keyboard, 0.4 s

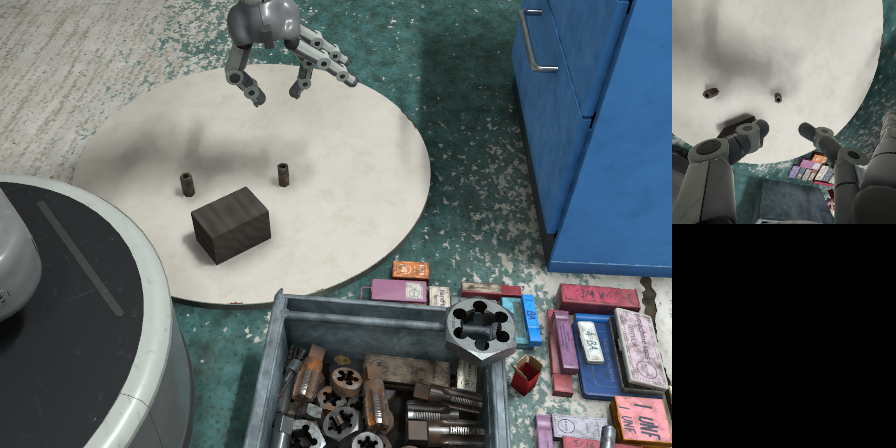R -102 701 993, 9 100 2, 98 -9 19, 40, tips 0 -33 176, 30 124 157, 0 30 178, -30 124 157. Camera 929, 0 72 69, 100 0 0

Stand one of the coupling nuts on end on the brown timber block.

> d1 f16
